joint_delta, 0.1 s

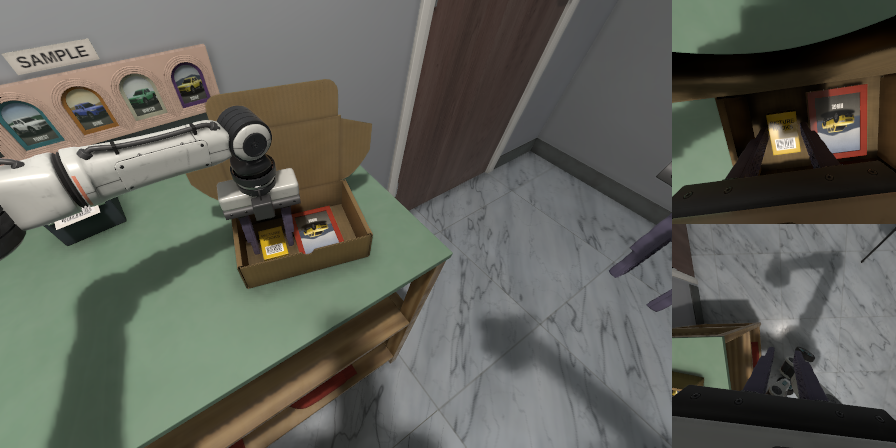R joints 73 86 -54 129 -79 106 -66, 307 -368 967, 0 -2 -100, -94 -34 1, 36. L joints 76 23 -88 77 79 -84 70, 524 114 777, 0 0 -100, 27 -96 0, 59. Torso joints 317. Base. Head -2 50. Camera 147 -3 1282, 64 -2 -77, -4 -100 0

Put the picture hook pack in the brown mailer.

L502501501502501498500500 B500500500
